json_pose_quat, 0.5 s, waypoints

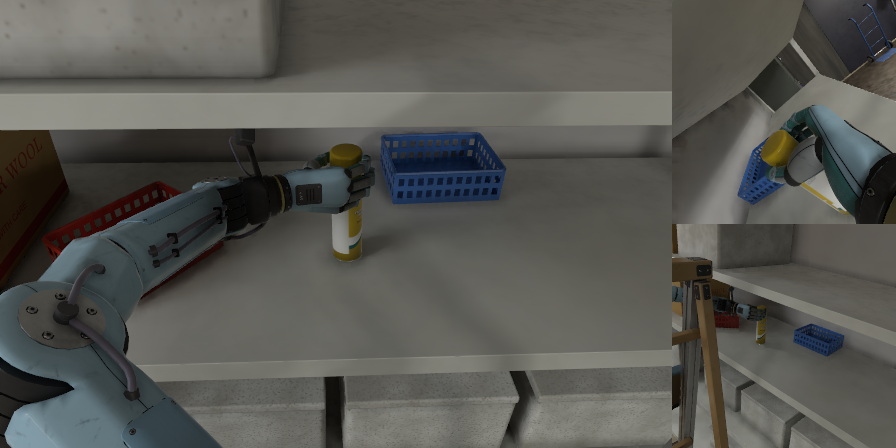R 228 -776 200, -47 -87 -11, -88 47 8, 50, tips 16 9 124, 21 74 125, 4 74 125, -13 73 122, -28 70 109. Camera 293 -22 617, -5 -81 -59, -100 5 1
{"arm": {"position": [0.228, -0.776, 0.200], "rotation": [0.586, 0.407, -0.625, 0.316], "gripper": 0.050, "thumb": [0.016, 0.009, 0.124], "index": [0.021, 0.074, 0.125], "middle": [0.004, 0.074, 0.125], "ring": [-0.013, 0.073, 0.122], "little": [-0.028, 0.070, 0.109]}}

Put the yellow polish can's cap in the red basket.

{"arm": {"position": [0.264, -0.773, 0.244], "rotation": [0.580, 0.440, -0.610, 0.312], "gripper": 0.033, "thumb": [0.014, 0.032, 0.121], "index": [0.021, 0.062, 0.122], "middle": [0.004, 0.067, 0.123], "ring": [-0.013, 0.069, 0.121], "little": [-0.028, 0.069, 0.109]}}
